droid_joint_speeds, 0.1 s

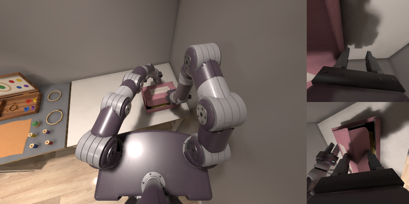R joints -11 28 39 114 -3 -33 -90, 434 -113 922, 51 13 -85, -83 -19 -53, 54. L joints -17 85 11 33 34 33 -89, 643 -63 841, 27 -40 -88, 96 22 19, 50. Torso joints 791. Base. Head 0 62. Camera 7 -1 1647, 47 0 -88, 0 -100 0

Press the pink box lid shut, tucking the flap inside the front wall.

[0.01, 0.08, 0.03, -0.06, 0.00, -0.05, -0.01, 0.44, 0.00, 0.00, 0.00, 0.00, 0.00, 0.00, 0.00, 0.46, 0.000, 0.000, 0.000, 0.00, 0.00, 0.00]
